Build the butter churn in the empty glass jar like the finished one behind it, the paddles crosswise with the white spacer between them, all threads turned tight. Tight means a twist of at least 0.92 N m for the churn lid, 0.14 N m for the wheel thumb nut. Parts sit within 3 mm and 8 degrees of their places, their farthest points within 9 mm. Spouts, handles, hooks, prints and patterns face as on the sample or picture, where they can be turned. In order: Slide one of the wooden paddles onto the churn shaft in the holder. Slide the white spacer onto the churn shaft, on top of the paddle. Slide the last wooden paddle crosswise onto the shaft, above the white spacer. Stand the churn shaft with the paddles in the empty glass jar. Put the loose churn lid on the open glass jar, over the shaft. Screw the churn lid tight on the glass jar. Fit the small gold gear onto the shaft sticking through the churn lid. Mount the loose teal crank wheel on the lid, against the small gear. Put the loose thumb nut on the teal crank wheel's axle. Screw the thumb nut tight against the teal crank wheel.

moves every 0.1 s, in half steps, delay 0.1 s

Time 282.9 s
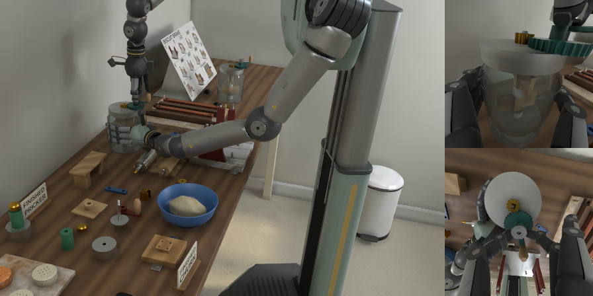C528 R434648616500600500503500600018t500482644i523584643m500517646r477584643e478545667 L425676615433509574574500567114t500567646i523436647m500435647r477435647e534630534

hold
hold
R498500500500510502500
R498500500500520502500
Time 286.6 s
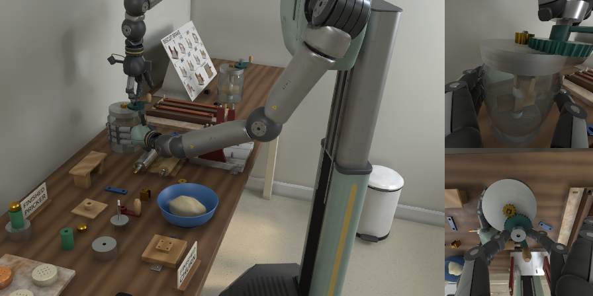C528 R433648616500600499520501598025t500477645i523602629m500520647r477600632e478546667 L425677615433509573574500568114t500567646i523436647m500435647r477435647e535630535

Rt500508497i500498502m500487495r500499500
Rt500516494i500495504m500476489r500496503
R502498498502502500500t500519492i500493506m500473487r500493505
R502496498502512500500t500518493i500494505r500494505
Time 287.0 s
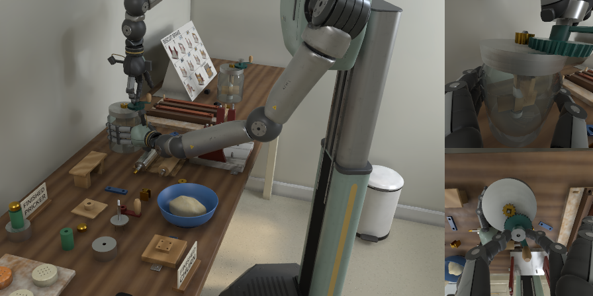C528 R433648616500600499520501598020t500479645i523601631m500517646r477598633e478546667 L425677615433509573574500568114t500567646i523436647m500435647r477435647e535630535

R502496498500522500500t500519493i500494505m500474488r500496503
R502496498500528502500t500518493i500494505r500498501
R504496498500526502500i500494505r500498501
R504496500500516500500
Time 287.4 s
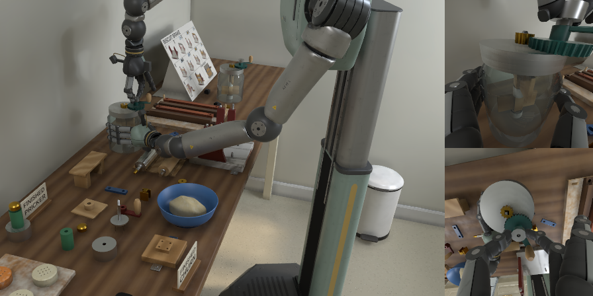C528 R433648616500600500536500593020t500480645i523593637m500517646r477590639e478547667 L425677615433509574574500567114t500567646i523436647m500435647r477435647e535630534

Ri500497502m500474488r500496503
R504498498t500518493m500475489r500495503
R504498498500502500500t500517493r500496502
R504496498500504500500m500476489r500500499
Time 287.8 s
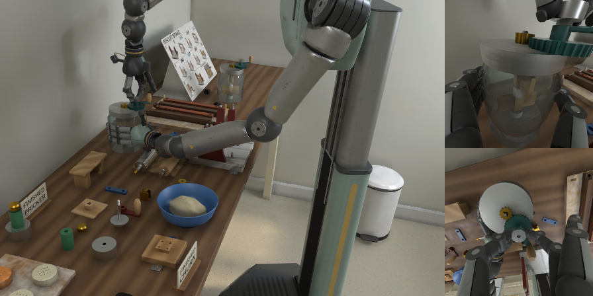C528 R432648616500600500540500592020t500480645i523587641m500517646r477586642e478547667 L425677615433509574574500567114t500567646i523436647m500435647r477435647e535630534

R504496498500510500500r500499500
R504498498500516500500r500497502
R504498498500518500500r500494503
R504496496500516500500e498496496
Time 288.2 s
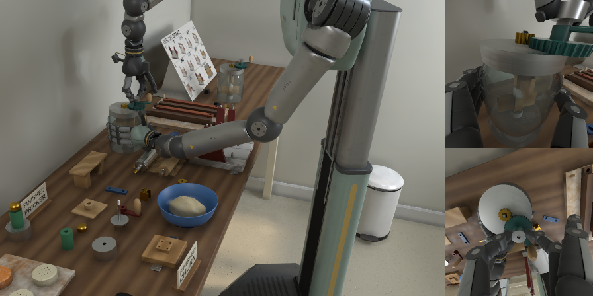C528 R432648617500600500548500588019t500480644i523587641m500516646r477584643e478548667 L425677615433509574574500567114t500567646i523436647m500436647r477435647e535630534

R504496496500510500500r500498501
Rr500498501
hold
hold
R506496497t500520492m500471486r500499500
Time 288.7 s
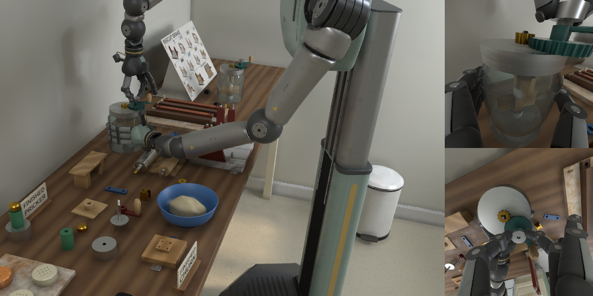C528 R432648617500600500553500585018t500480644i523587641m500516646r477579645e478547667 L425677615433509574574500567114t500567646i523436647m500436647r477435647e536631534

R509496495500502500500t500520491m500470484
R509496495500508500500t500521491r500499500
R509498495500514500500
R507498495498516500500
R507498495498516500500
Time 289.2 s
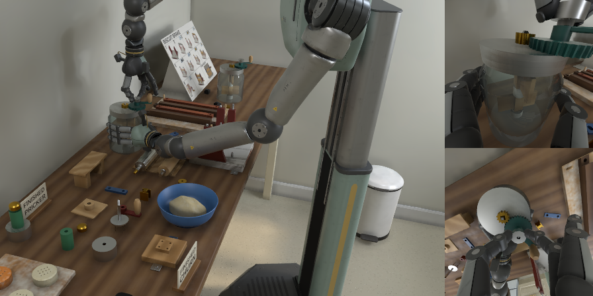C528 R433648616500600500557500582017t500481644i523587641m500516646r477578645e478548667 L426676615433509574574500567114t500568646i523436647m500436647r477436647e536631534

R509498495500514500500
R509498493500512500500
R507498493500508500500
R507498495
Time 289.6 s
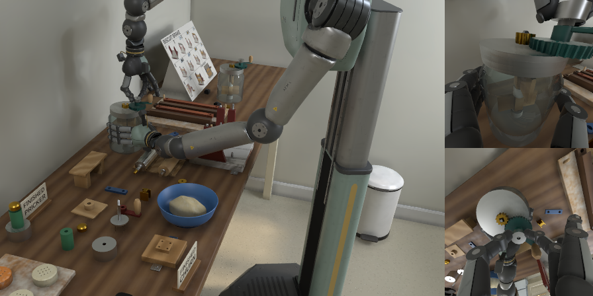C528 R433648616500600500565500576017t500481644i523587641m500516646r477577645e478548668 L426676615433509574574501567114t500568646i523437647m500436647r477436647e536631534

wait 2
Rt500511496i500501499m500484494
Rt500499500i500501500m500499500
Rm500501500
R507498495i500501499
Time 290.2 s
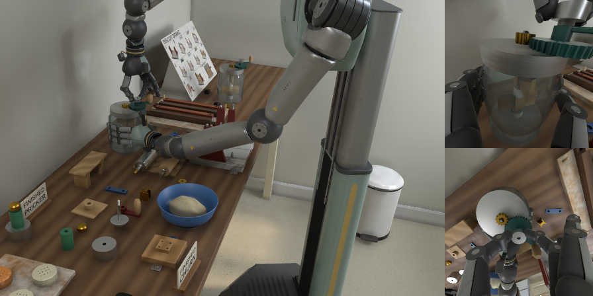C528 R433648616500600500566500575018t500480644i523586642m500516646r477577645e478548668 L426676614434509574575501567114t500568646i523437647m500436647r477436647e535631534

Rt500500499m500500499
Rt500500499m500499499
Rt500496499i500502499m500504499r500502499
Rt500494500i500508495m500506500r500513493
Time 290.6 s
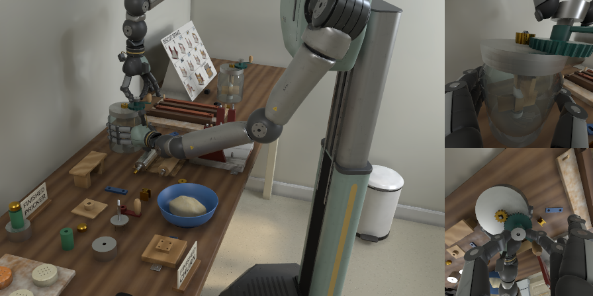C528 R434648616500600500567500575023t500478644i523587641m500519646r477577645e478548668 L425677615433509574574500567114t500568646i523437647m500436647r477436647e536631534

Rt500494500i500512492m500507500r500514492
Rt500497501i500511491m500504501r500514492
Rt500499501i500508493r500513491
Ri500507494r500510493
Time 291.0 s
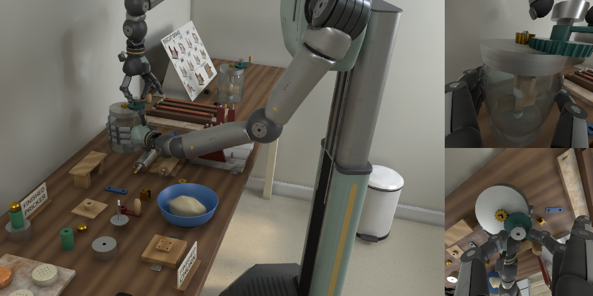C528 R434648616500600500567500575035t500473644i523596635m500525646r477591638e478548668 L425677615433509574574500567114t500568646i523437647m500436647r477436647e535631534

Ri500507494r500509493
Ri500507494
Ri500504497
hold
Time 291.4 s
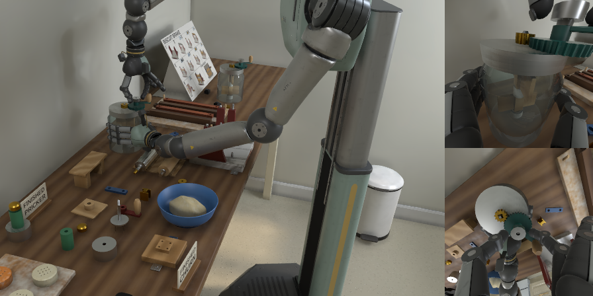C528 R434648616500600500567500575035t500473645i523602630m500525647r477601630e478548668 L425677615433509573574500568114t500568646i523437647m500436647r477436647e536631534

Rr500501499
hold
hold
R502494500500470500500
R502490500500440500500
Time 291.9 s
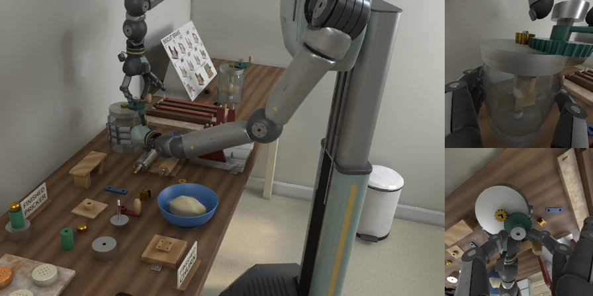C528 R434648616500600500564500576035t500473645i523603629m500525647r477602629e478548668 L425677615433509573574500568114t500568646i523437647m500436647r477436647e536631534

R510488501500432500500
R524490502500440498500
R538490506500464500500
R546492504500488500500
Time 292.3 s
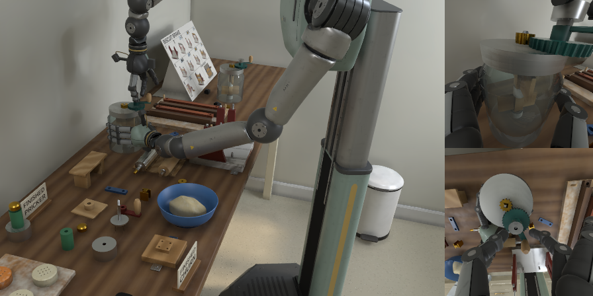C528 R435646617500600500526500597035t500473645i523603629m500525647r477602629e478545669 L425677615433509573574500568114t500568646i523437647m500436647r477436647e536631534

R541494508500492500500 Lt500473503i500512502m500511502
R531496513500488500500
R517498514500486498500
R507496509500488498500
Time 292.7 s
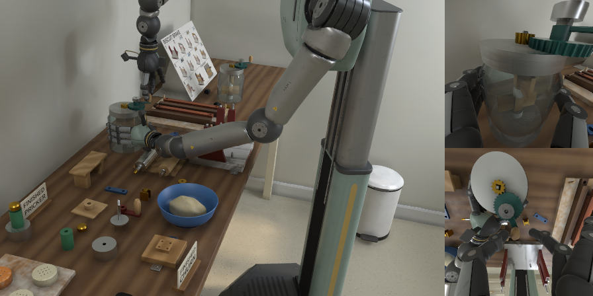C528 R444645619500600499515501599035t500473645i523603629m500525647r477602629e481543675 L425677615433509573574500568114t500567646i523436647m500436647r477435647e536631534

R502480500
R501462492
R501444492
R503436494e505454492
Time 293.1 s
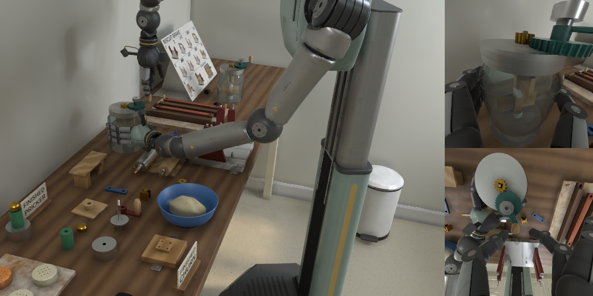C528 R444640619500600499511501599035t500473645i523603629m500525647r477602629e481541676 L425677615433509573574500568114t500567646i523436647m500435647r477435647e536631534

R502456498
hold
hold
R502498498
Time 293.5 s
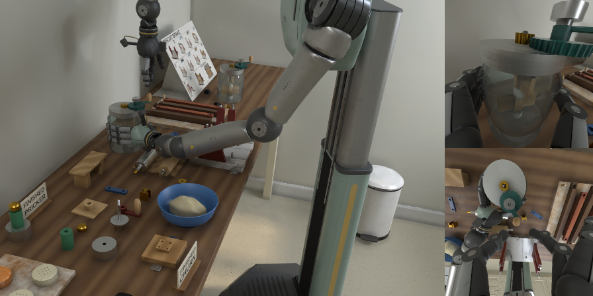C528 R444632619500600499511500599035t500473645i523603629m500525647r477602629e482534676 L425677615433509573574500568114t500567646i523436647m500435647r477435647e535631534

R504496498t500498500m500502500 Lt500481504i500510502m500509502r500509502
R516486505t500495500m500505500 Lt500494502i500503501m500503501r500503501
R531474517t500492500m500509500e514474517 Lt500501500i500499500m500499500r500499500
R542464524t500489500m500511500e524458526
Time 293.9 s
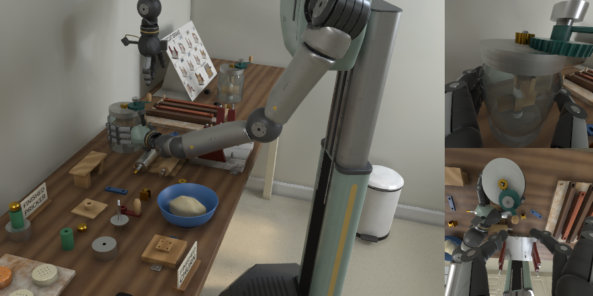C528 R446631620500600500511500599039t500471645i523603629m500528647r477602629e483534678 L425677615433509573574500568116t500568646i523435647m500435647r477435647e535631534

R546458526m500509500 Li500499500m500499500r500499500
R548456529 Lt500501500i500499500m500499500r500499500
R548458529 L504496496t500503500i500497500m500497500r500497500
R540464522 L515494485t500506500i500493500m500494500r500494500
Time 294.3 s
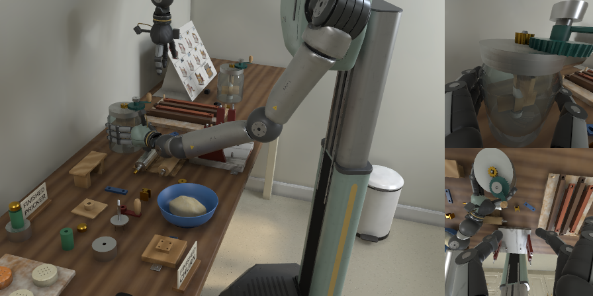C528 R454623626500600500511500599057t500462645i523603629m500537647r477602629e489526686 L425677615433509573574500568118t500569645i523434647m500433647r477433646e535631534

R531472515e520478518 L527490470t500506500m500494500
R520484506e512482505 L536486457i500495500r500495500
L541482454r500498500
L543482452
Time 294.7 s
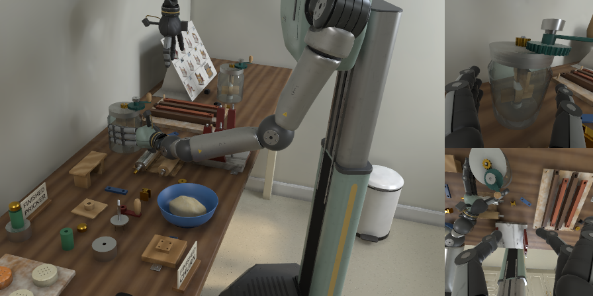C528 R460617630500600500510500599059t500461645i523603629m500538647r477602629e495522691 L431675608433509573574500568126t500576645i523426647m500426647r477426646e543634530

L543478454
L542474456500500502500
L542468456
L542462456
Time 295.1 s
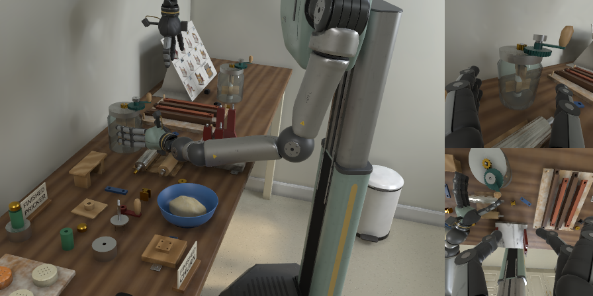C528 R460617630500600500510500599059t500461645i523603629m500538647r477602629e494522691 L440670599433509573574500568126t500576645i523426647m500426647r477426646e556638521

R502498498 L542462460
L535468465
L525476472
L513486485
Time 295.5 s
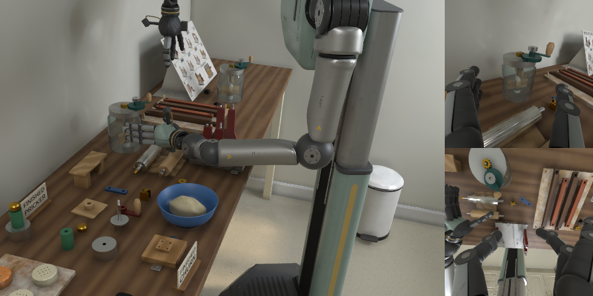C528 R460617630500600500510500599059t500461645i523603629m500538647r477602629e494522691 L447663591432509573573500568126t500576645i523426647m500426647r477426646e567638514

hold
hold
hold
hold
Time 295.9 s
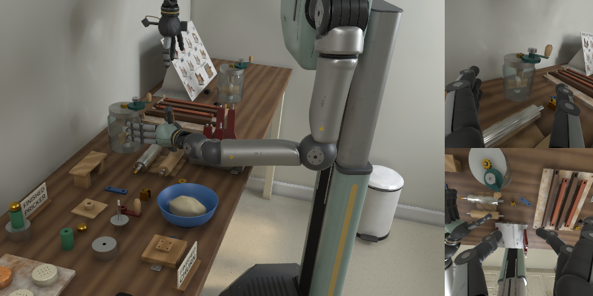C528 R460617630500600500510500599059t500461645i523603629m500538647r477602629e494523691 L449662589432509573574500568126t500576645i523426647m500426647r477426646e569638513

hold
hold
hold
hold
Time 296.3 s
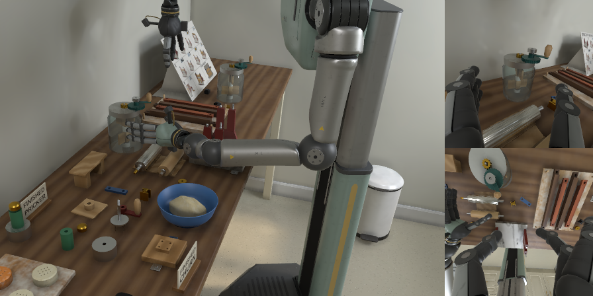C528 R460617630500600500510500599059t500461645i523603629m500538647r477602629e494522691 L449661589432509573574500568126t500576645i523426647m500426647r477426646e569638513

hold
hold
hold
hold
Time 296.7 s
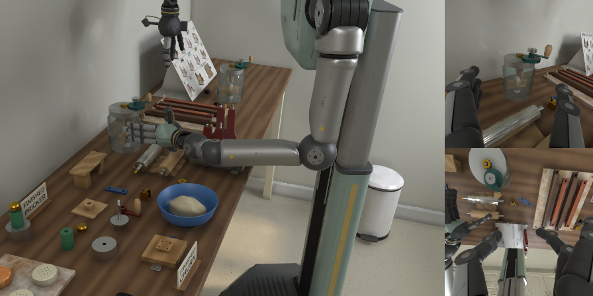C528 R460617630500600500510500599059t500461645i523603629m500538647r477602629e494522691 L449662590432509573574500568126t500576645i523426647m500426647r477426646e568638513

done
